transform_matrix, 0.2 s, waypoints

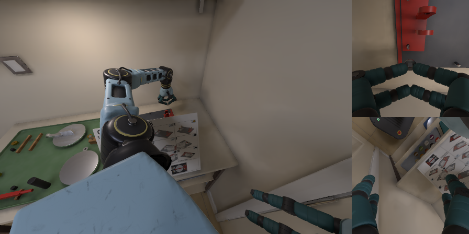R 263 -25 1157, 1 39 -92, -48 81 34, 112, tips 19 -66 131, 19 66 131, -19 66 131, -19 -66 131. L 359 656 915, 0 0 -100, -97 22 0, 6, tips 19 11 111, 19 -12 110, -19 -7 108, -19 7 108. Base. Head 60 46. Camera 92 72 1438, 35 60 -72, 87 -50 0
right matrix: -0.878 -0.478 0.006 0.263 -0.439 0.810 0.390 -0.025 -0.191 0.340 -0.921 1.157; gripper: 0.112; thumb: 0.019 -0.066 0.131; index: 0.019 0.066 0.131; middle: -0.019 0.066 0.131; ring: -0.019 -0.066 0.131
left matrix: -0.223 -0.975 -0.005 0.359 -0.975 0.223 -0.003 0.656 0.004 0.004 -1.000 0.915; gripper: 0.006; thumb: 0.019 0.011 0.111; index: 0.019 -0.012 0.110; middle: -0.019 -0.007 0.108; ring: -0.019 0.007 0.108
base: 0.000 0.000 0.000
head: 1.047 0.798

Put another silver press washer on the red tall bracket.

right matrix: -0.878 -0.479 0.007 0.264 -0.439 0.810 0.390 -0.025 -0.192 0.339 -0.921 1.157
left matrix: -0.222 -0.975 -0.003 0.361 -0.975 0.222 -0.002 0.647 0.002 0.002 -1.000 0.871; gripper: 0.000; thumb: 0.019 0.007 0.108; index: 0.019 -0.005 0.105; middle: -0.019 -0.005 0.107; ring: -0.019 0.005 0.107
